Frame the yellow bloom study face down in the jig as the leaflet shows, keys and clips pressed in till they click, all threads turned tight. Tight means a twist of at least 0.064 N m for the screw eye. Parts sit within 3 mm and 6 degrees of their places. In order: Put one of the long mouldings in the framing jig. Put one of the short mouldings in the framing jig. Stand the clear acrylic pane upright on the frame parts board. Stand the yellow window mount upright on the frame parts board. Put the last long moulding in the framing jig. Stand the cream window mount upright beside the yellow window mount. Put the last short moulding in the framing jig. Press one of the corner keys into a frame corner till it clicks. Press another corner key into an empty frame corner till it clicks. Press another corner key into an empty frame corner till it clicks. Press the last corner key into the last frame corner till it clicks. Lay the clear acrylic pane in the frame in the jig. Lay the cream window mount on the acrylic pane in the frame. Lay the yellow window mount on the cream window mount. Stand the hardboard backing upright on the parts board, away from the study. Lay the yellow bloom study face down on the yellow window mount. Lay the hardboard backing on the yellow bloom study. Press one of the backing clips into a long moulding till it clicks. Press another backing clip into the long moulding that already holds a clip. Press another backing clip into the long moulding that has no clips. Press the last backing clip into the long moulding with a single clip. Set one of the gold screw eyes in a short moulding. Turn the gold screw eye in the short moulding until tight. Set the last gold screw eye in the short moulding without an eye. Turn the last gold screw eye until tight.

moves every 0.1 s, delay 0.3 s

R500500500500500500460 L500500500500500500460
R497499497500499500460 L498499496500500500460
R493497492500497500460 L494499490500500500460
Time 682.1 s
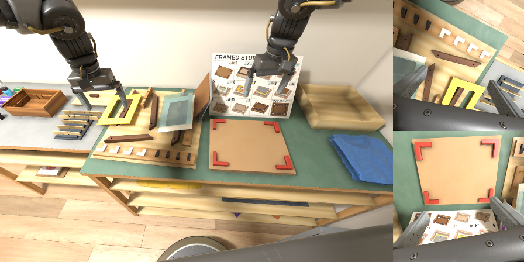C550 R559588365500600500401500487110e597505318 L424596356500600500401500487110e396512303 E493550

R485494483500493500500 L487497479500500500460
R476492474500490500460 L480496468500500500466
R470490467500487500469 L475494460
R468489464500486500500 L473494456
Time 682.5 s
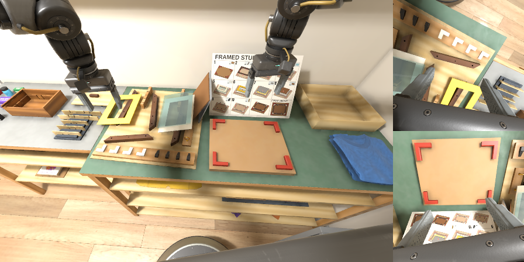C550 R557588363500600500401500484089e597504318 L422596354500600500401500487077e394512301 E493550

R467489464500485500500e489486495 L472494455e462495464
R467490464500486500500e486485495 L473494456e465496462
R468490464499486500500e484486495 L473494456e470492459
R468490464499486500500e483487496 L472494455e472492457
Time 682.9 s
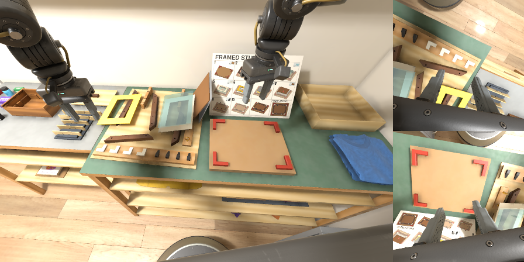C550 R545584350500600501406501467051e596501317 L413594338500600501401500487051e380511291 E493550

R475492472499489500500 L472494454e472496455
R487496486 L473494454e472503456
R497499497 L480496466
L491498484
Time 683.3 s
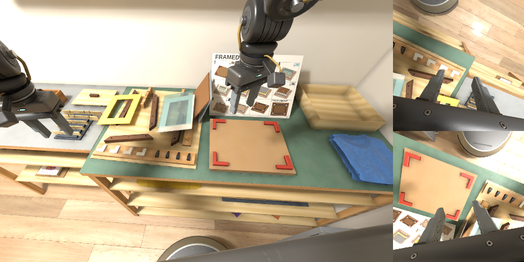C550 R532580336501600501414501449051e589495314 L401592320500600501401500487051e367508274 E493550

R502501501500499501500
hold
L500499500
R499498500
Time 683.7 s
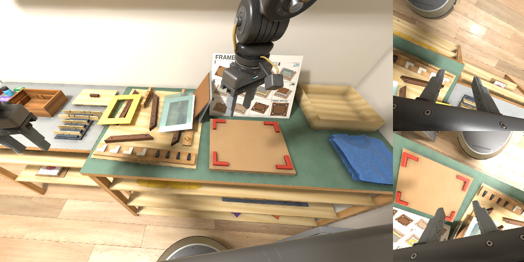C550 R530579334500600500415501447051e587494315 L395590309500600501401500487051e359510261 E493550

R499495500e499496500 L499496499e500496500
R500490500e499489500 L500490500e500489500
R501483500e500482501 L500482501e500482500
R501477500e500477500 L501476500e500477500
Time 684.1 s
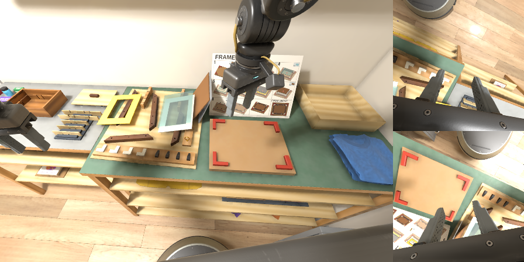C550 R530579334500600500416500446051e588494314 L395590309500600500401500487051e359509261 E493550

R500472499e500474498 L500472500e501474499
R500472499e500475498 L500472500e501475499
R500475500e500477499 L500475500e500477499
R500478501e499478500 L500478500e500478500
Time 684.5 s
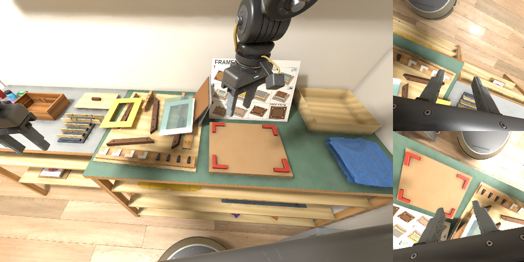C550 R530579334500600500416500446051e588495314 L395590309500600500401500487051e358510261 E493550

R500479500e499478501 L500479500e500478500
R500477500e500477500 L500477500e500477500
R500476500e500477500 L500477499e500477500
R500478500e500478501 L500478499e500478500
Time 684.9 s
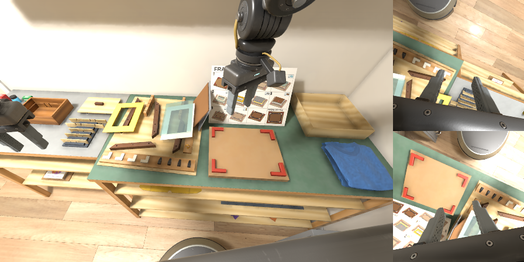C550 R530578334500600500416500446051e588494313 L395589309500600500401500487051e359510260 E493550

R500478499e500478501 L500478500e500478500
R500478500e500478500 L500477500e500478500
R500478500e500478500 L501478500e500478500
R500481500e499479501 L501481500e500479501
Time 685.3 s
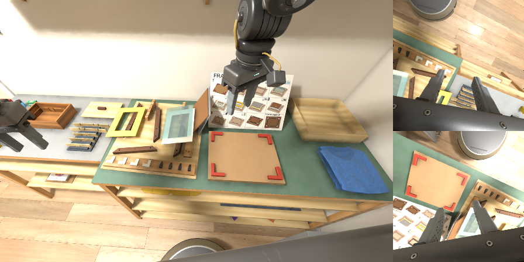C550 R530578334500600501416500446051e588494314 L395589309500600500401500487051e359510261 E493550

R500486499e499482503 L500486500e499482502
R501493500 L500493500
hold
L500500500
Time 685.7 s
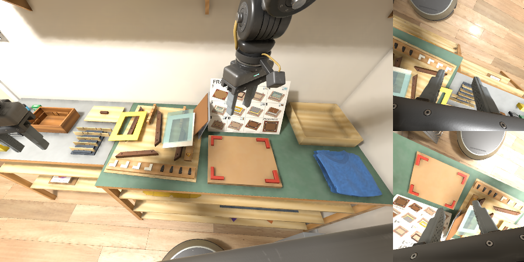C550 R530578334500600501416500446051e588494314 L395589309500600500401500487051e359510261 E493550

hold
hold
R500499499
B501500495
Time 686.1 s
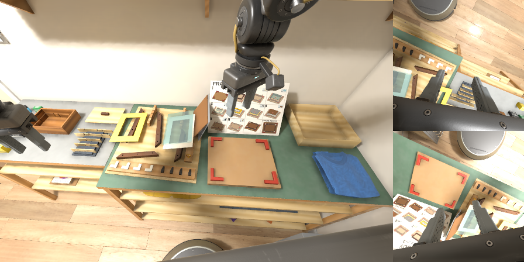C550 R530580334500600500416500446051e588494314 L395590309500600500401500487051e359509261 E493550

B505500483
B509500468
R502501502 L502500503 B512500455
R503501502499501500500 L503500504 B515499443
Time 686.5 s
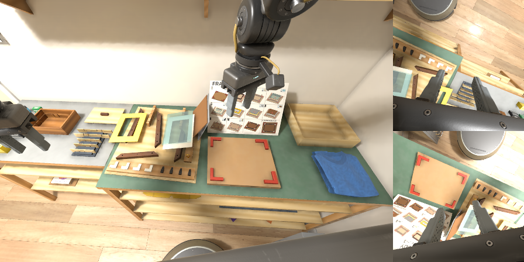C550 R530579334500600501416500446051e587494315 L395590309500600500401500487051e359509260 E493550

B517499435
R502500500 L502499501 B519499428
R502500500 B520499426
B521498422
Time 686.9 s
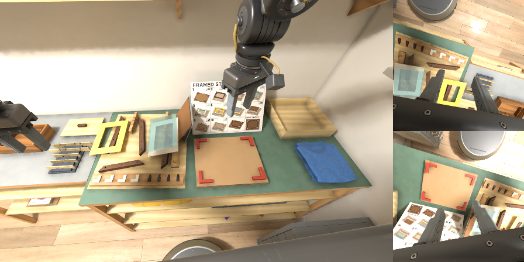C550 R530579334500600500415500447051e586494315 L395590309500600500401500487051e358509256 E493550

B520499425
B519499431
B516499440
R499499498 B514499448
